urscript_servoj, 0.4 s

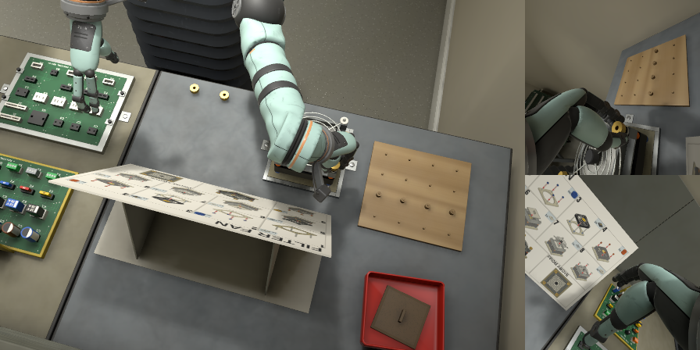R joints 122 25 -119 104 -126 59 -81, 463 15 244, 0 0 -100, 100 0 0, 81, tips 13 -10 103, 18 89 104, 3 90 105. L joints 44 -2 44 71 -2 -149 160, 441 418 100, 0 0 -100, 75 -66 0, 15, tips 12 -22 105, 21 -48 107, 6 -51 106. Torso joints 374. Base. Camera 841 385 933, -38 -10 -92, -25 97 0
servoj([2.1269, 0.4379, -2.0742, 1.8205, -2.1942, 1.0312, -1.4078]) # right
rq_move(0) # right
set_thumb([0.013, -0.010, 0.103]) # right
set_index([0.018, 0.089, 0.104]) # right
set_middle([0.003, 0.090, 0.105]) # right
servoj([0.7766, -0.0273, 0.7617, 1.2331, -0.0271, -2.6015, 2.7898]) # left
rq_move(208) # left
set_thumb([0.012, -0.022, 0.105]) # left
set_index([0.021, -0.048, 0.107]) # left
set_middle([0.006, -0.051, 0.106]) # left
set_torso([0.374])
set_base([0.000, 0.000, 0.0000])

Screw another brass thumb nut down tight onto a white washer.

servoj([2.1275, 0.4407, -2.0744, 1.8243, -2.1961, 1.0309, -1.4058]) # right
servoj([0.7201, -0.0283, 0.6725, 1.2937, -0.0016, -2.5754, 2.6781]) # left
rq_move(254) # left
set_thumb([0.014, -0.035, 0.101]) # left
set_index([0.019, -0.040, 0.103]) # left
set_middle([0.005, -0.044, 0.103]) # left
set_base([0.000, 0.000, -0.0006])
